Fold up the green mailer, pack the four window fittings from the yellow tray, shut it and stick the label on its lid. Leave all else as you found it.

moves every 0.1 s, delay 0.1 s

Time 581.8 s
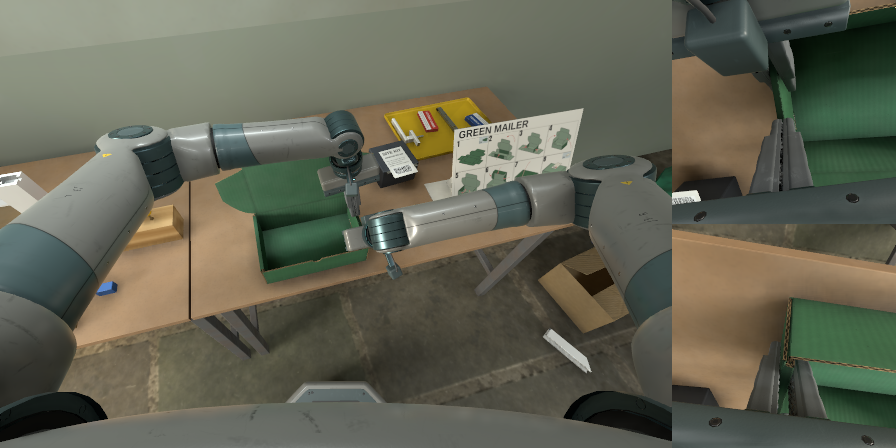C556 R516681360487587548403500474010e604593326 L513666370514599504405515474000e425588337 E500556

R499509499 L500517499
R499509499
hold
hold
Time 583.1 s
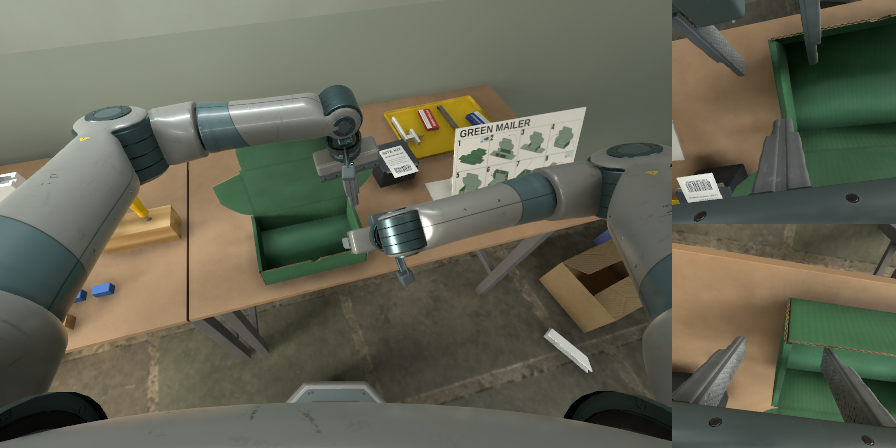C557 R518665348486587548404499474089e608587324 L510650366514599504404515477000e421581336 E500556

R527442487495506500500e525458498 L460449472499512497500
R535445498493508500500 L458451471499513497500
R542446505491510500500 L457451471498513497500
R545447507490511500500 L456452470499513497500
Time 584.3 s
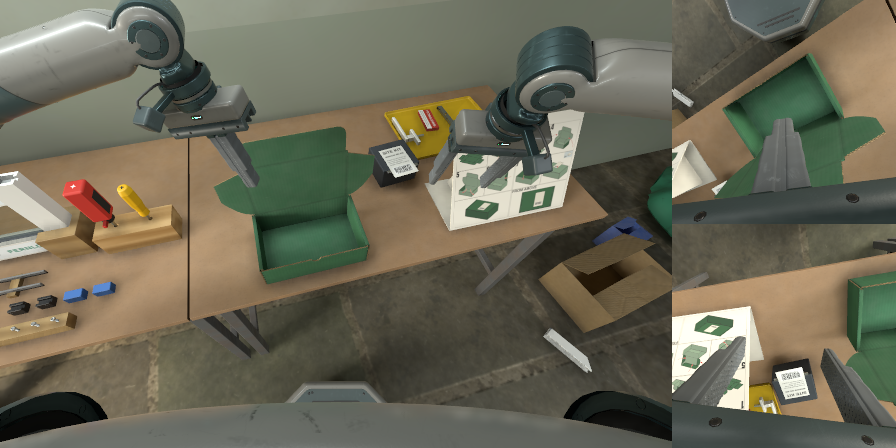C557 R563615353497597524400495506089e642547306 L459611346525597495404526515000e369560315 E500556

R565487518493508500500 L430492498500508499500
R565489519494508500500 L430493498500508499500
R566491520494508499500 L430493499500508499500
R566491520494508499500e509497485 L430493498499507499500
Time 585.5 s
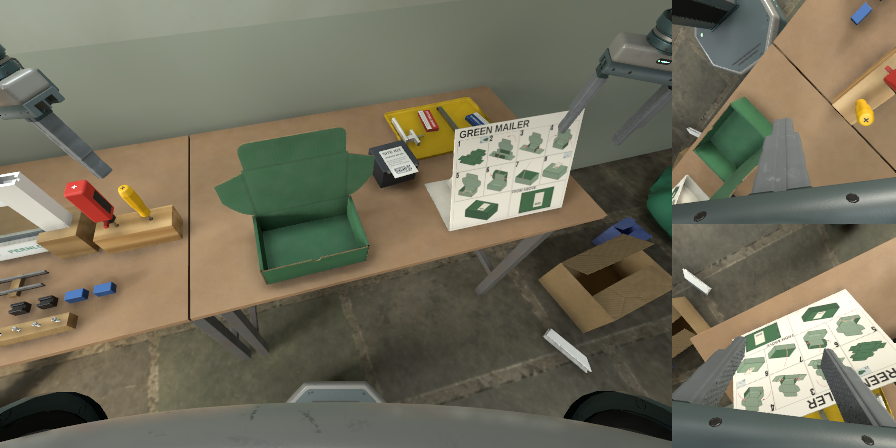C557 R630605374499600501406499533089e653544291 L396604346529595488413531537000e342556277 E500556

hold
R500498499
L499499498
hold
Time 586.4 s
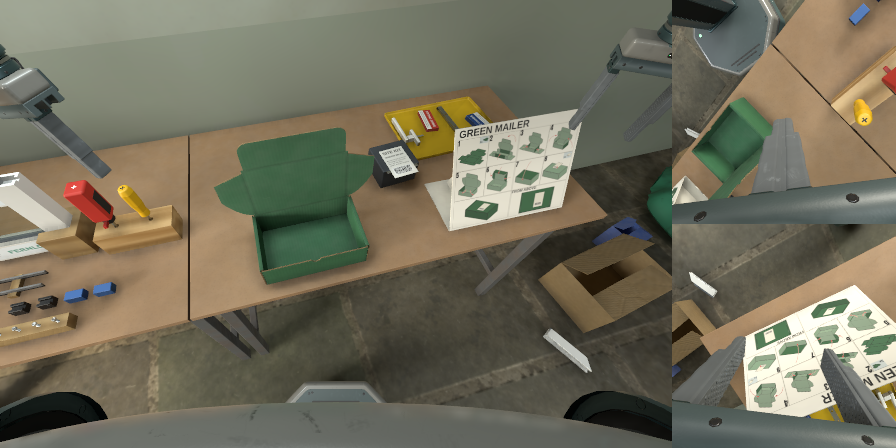C557 R633605375500600499406500535089e652544292 L396604346528595488412531537000e342555277 E500556

hold
hold
L500499499 B500498502
B501492507
B503483514
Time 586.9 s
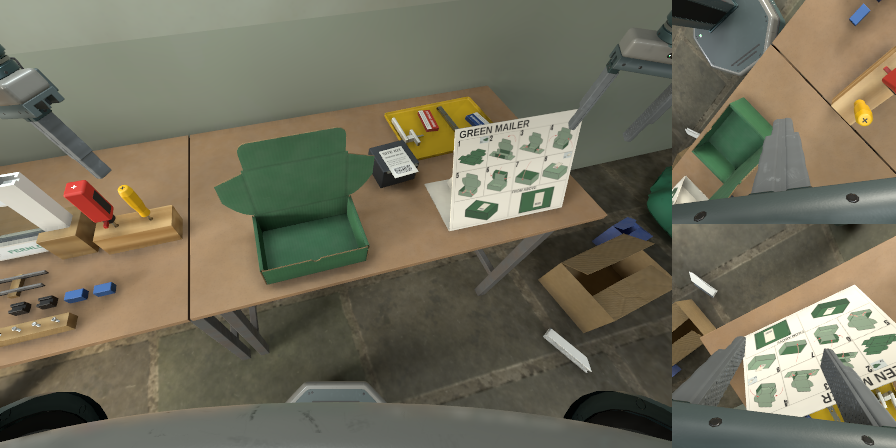C557 R633605375500600500406500535089e652544292 L396604345529595488412531537000e342555277 E500556

B505474522
B507465529
B509457536
B511450542
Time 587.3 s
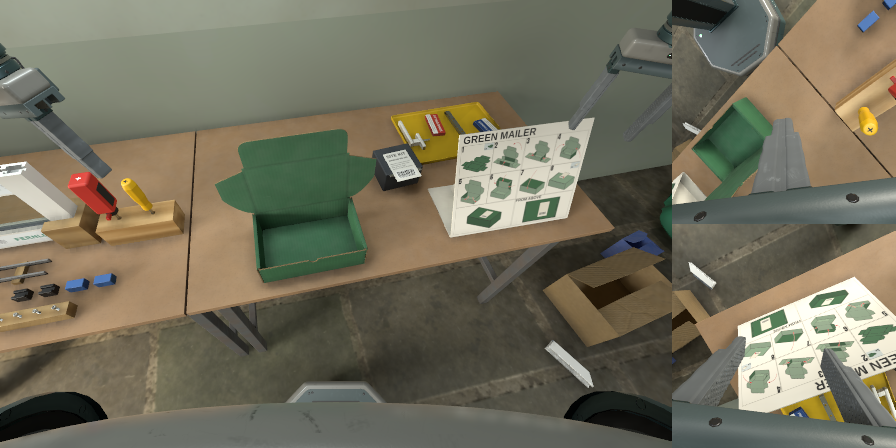C557 R633604375500600500406500535089e653544292 L396604346529595488413531537000e343555277 E500556

B513444547
B514439552
B515434556
B515431559
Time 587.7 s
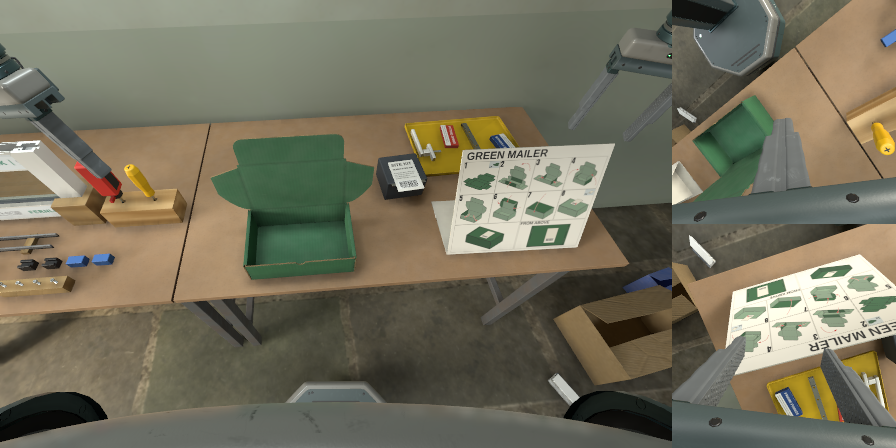C557 R633605375500600500406500535089e652544293 L396604346529595488413531537000e342555277 E500556

B516430560
B517429560
B517429560
B516431559
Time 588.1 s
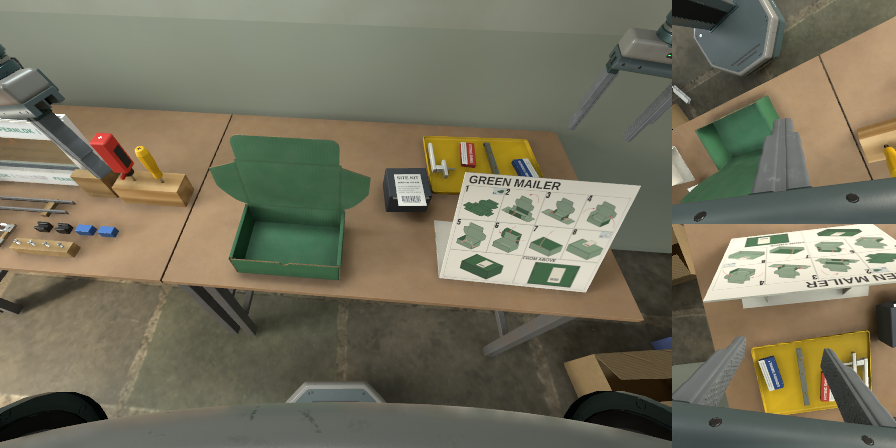C556 R633605375500600500406500535089e651544293 L396604346528595488412531537000e341556278 E500556

B515435556
B514439552
B512443548
B511449543
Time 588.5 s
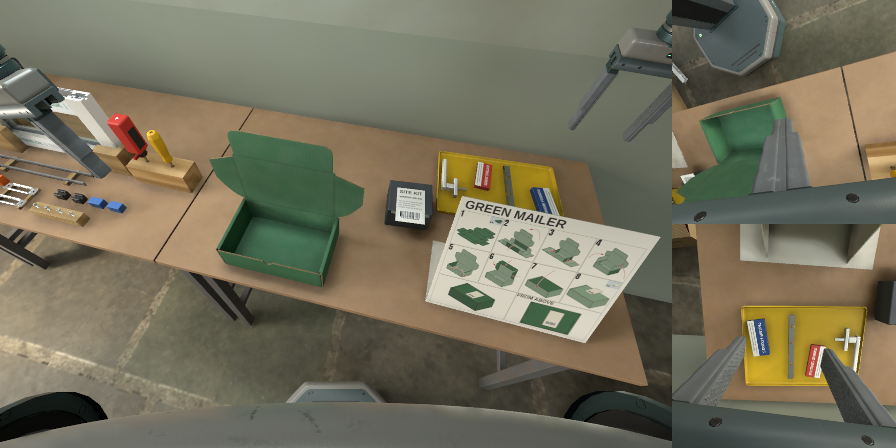C557 R633605375500600499406500535089e651544292 L396604346528595488412531537000e341555277 E500556

B509456537
B508465531
B505473523
B503482516
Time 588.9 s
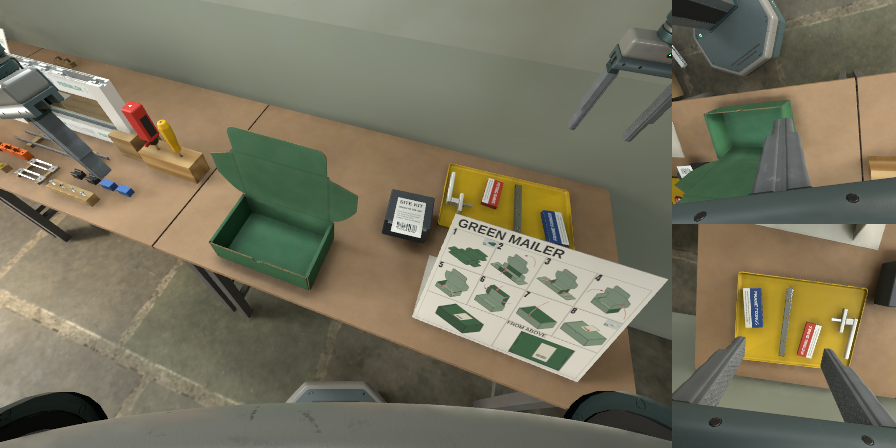C557 R632605375500600499406500535089e651544292 L396604345528595488412531537000e340555277 E500556

B501491508
hold
hold
hold
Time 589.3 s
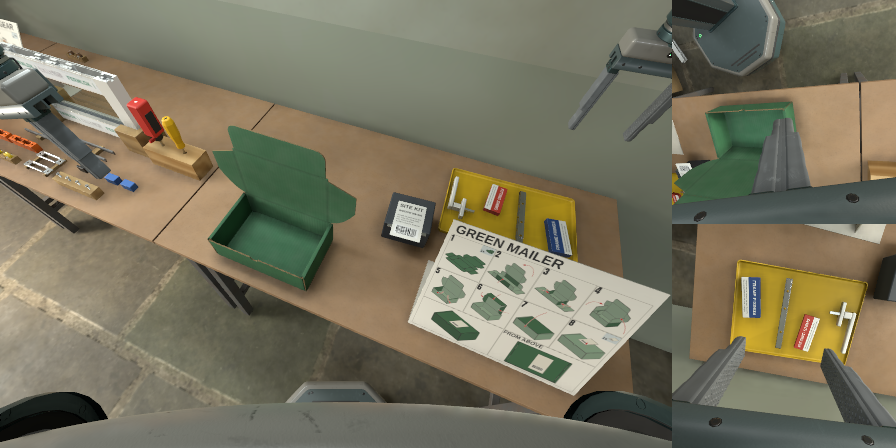C557 R632605375500600499406500535089e651544292 L396604345528595488412531537000e341555277 E500556

hold
hold
hold
hold
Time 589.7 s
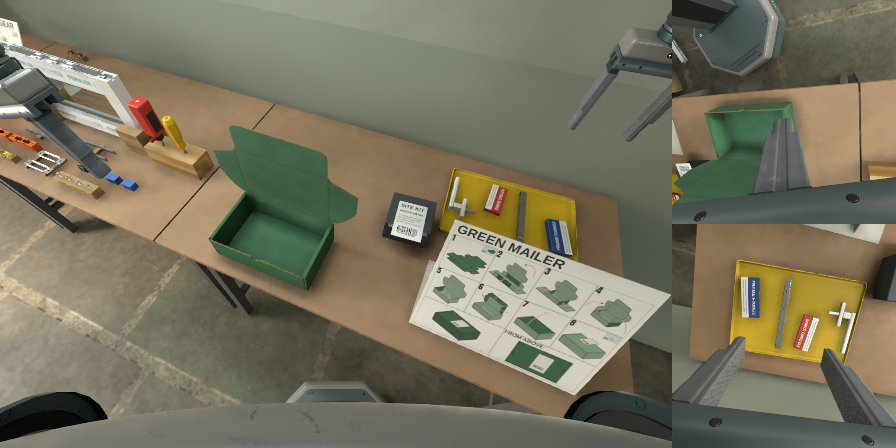C557 R633605375500600500406500535089e652544292 L396604345529595488412531537000e342555277 E500556

hold
R500523499
R500547500
R501567499500501500500
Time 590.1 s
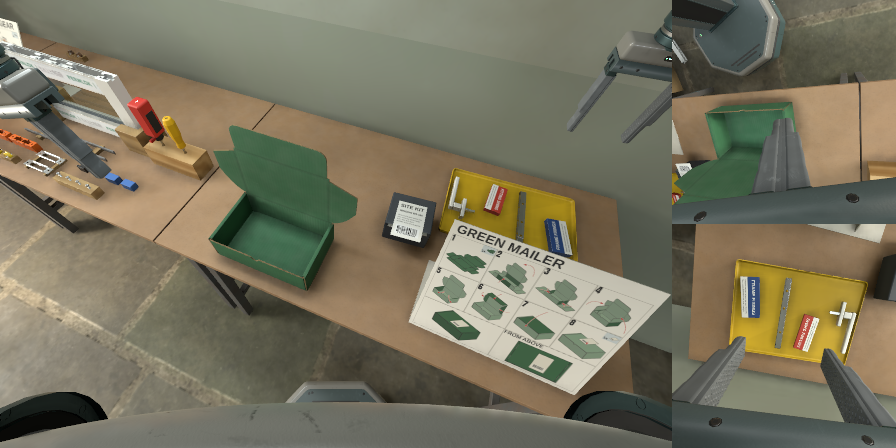C557 R633608375500600500406500535089e652545292 L396604345529595488412531537000e342555277 E500556

R501571500
R501571500e496526506
R500571500e494524508
R501570499
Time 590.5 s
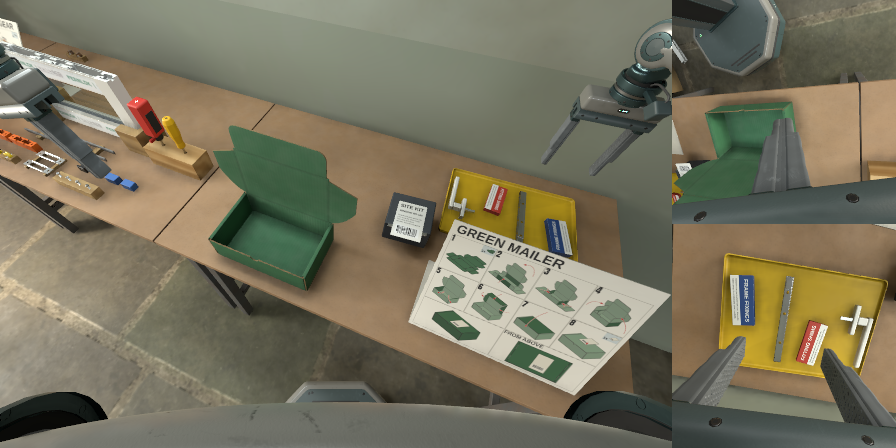C557 R633633376500600499407500536089e651554293 L396604345528595488412531537000e341555277 E500556

R501566499501501500500
R501547499
hold
hold
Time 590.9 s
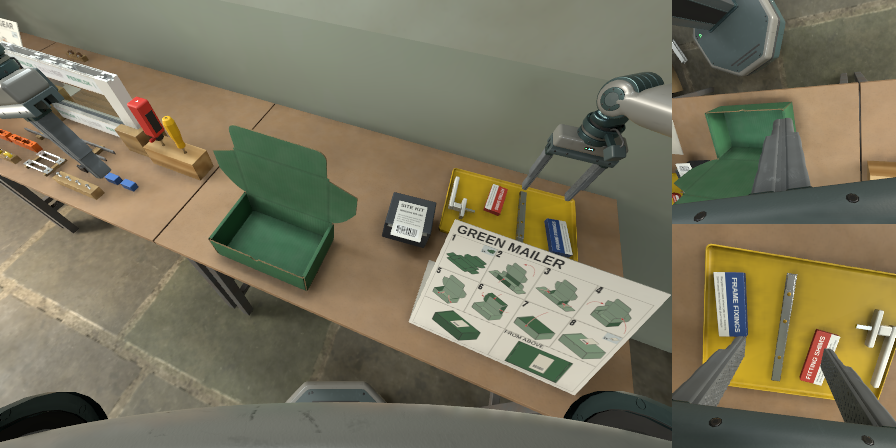C557 R633654376500600499407500536089e649562295 L396604345528595488412531537000e342555277 E500556

hold
hold
hold
hold
R500518501500500500460
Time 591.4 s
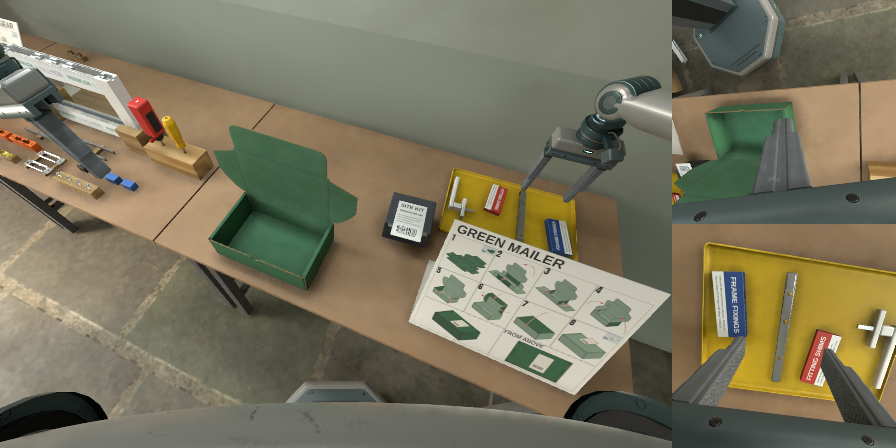C557 R633654376500600500407500536089e649563295 L396604345528595488412531537000e342555277 E500556

R501536502500500500460
R501551502500500500470
R501552503e485523513
R501546501
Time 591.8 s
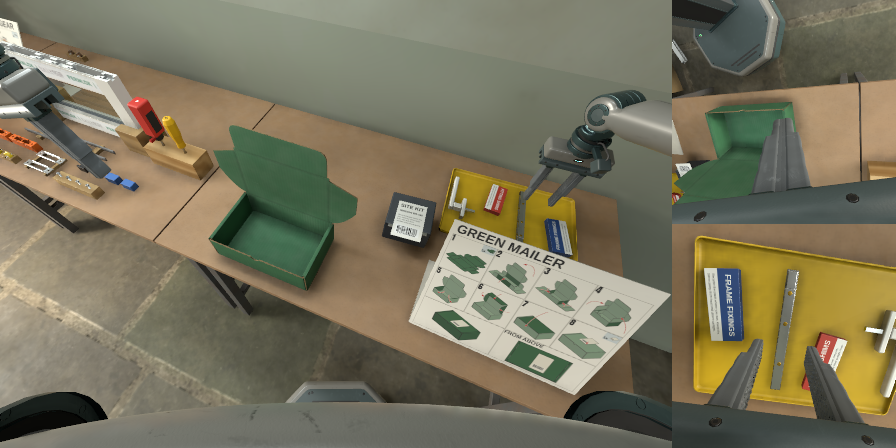C557 R634664377500600499407500536040e647568297 L396604345528595488412531537000e342555277 E500556

R501539500
R501534499
R500530499
R500520500
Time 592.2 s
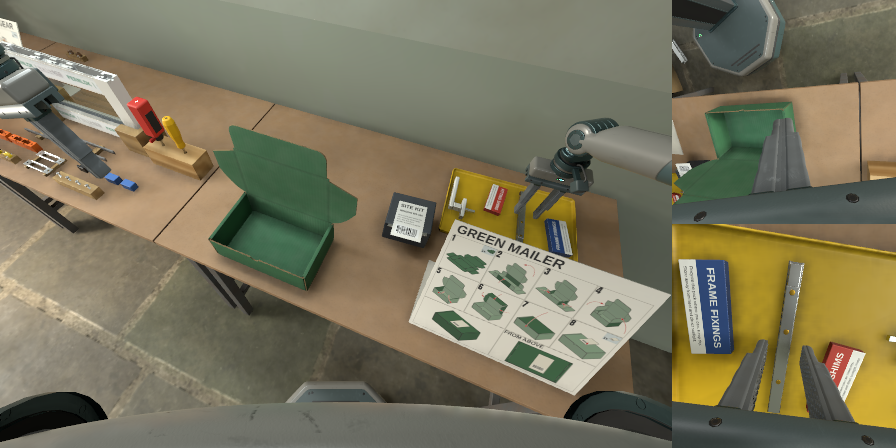C557 R634679377500600499407500536039e643575300 L396604345528595488412531537000e342555277 E500556

R500510500
hold
hold
hold
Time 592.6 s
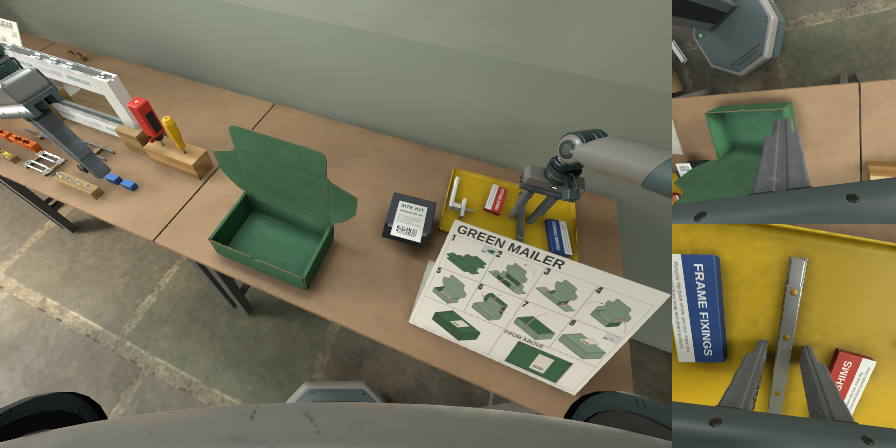C557 R634685377500600500407500536039e641578301 L396604345528595488412531537000e342555277 E500556

hold
hold
R500498499
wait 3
R500499499501500500461
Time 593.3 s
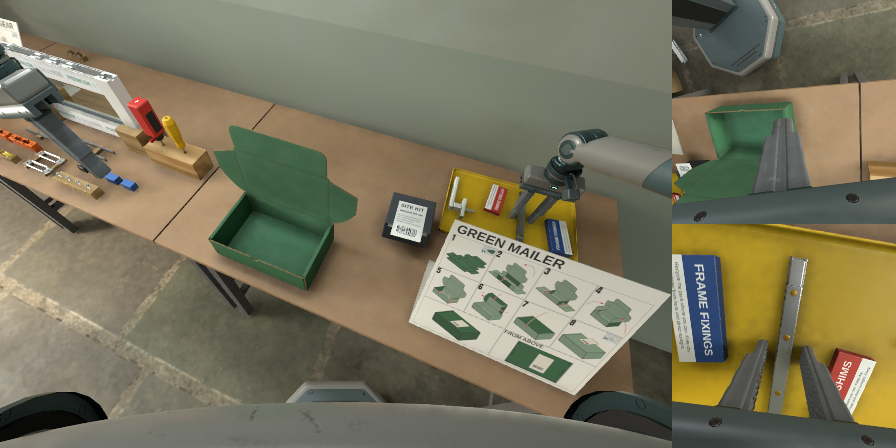C557 R634684377500600500407500536039e641578301 L396604345528595488412531537000e342555277 E500556

hold
hold
hold
R500497498
R500484498500499500500
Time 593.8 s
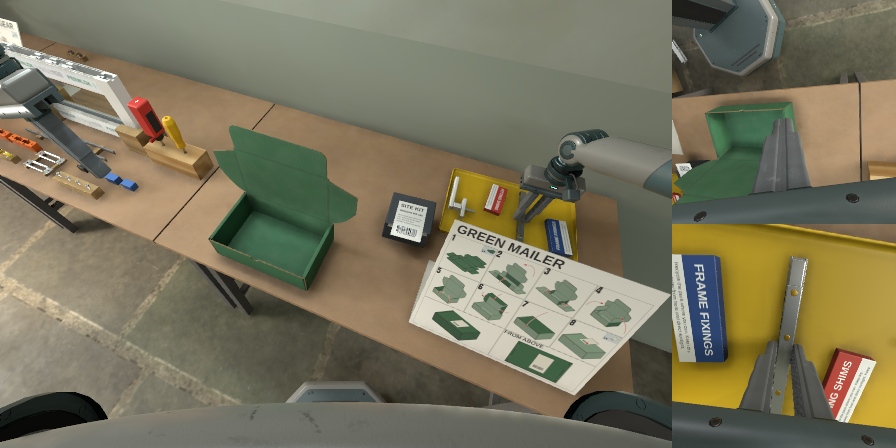C557 R634684377500600500407500536017e641578301 L396604345528595488412531537000e342555277 E500556

R500468499
R500450500500496500500e511474494
R500440499500493500500e512470494
R500434498500489500500e512469494
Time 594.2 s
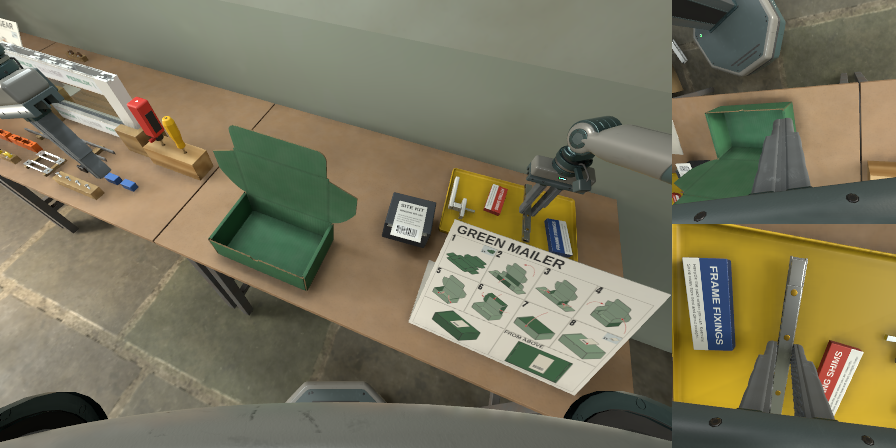C557 R634673377500600501406500534017e644573299 L396604345528595488412531537000e341555277 E500556

R499431498499486500500e510469494
R499430499499485500500
R499429499499485500500
R496430498500484500500
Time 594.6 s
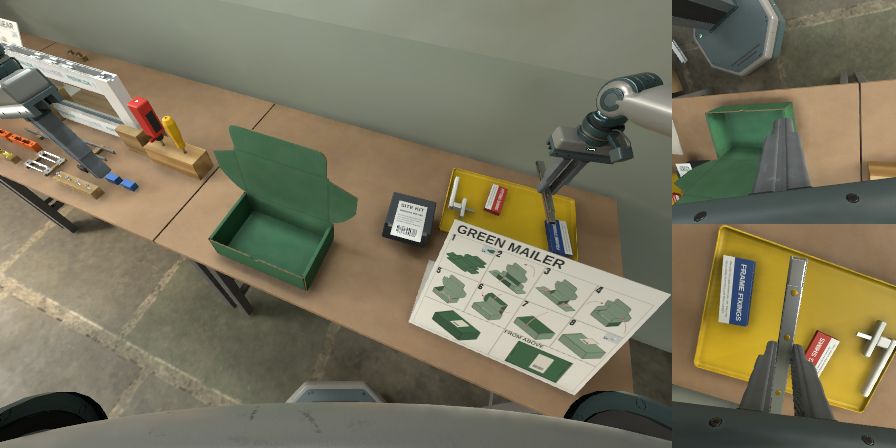C557 R634650377500600501402500518017e649562296 L396604345528595488412531537000e342555277 E500556

R490431498500483500500
R478436496500482500500
R466442495499481500500e497479507
R452456494499480500500e493483510
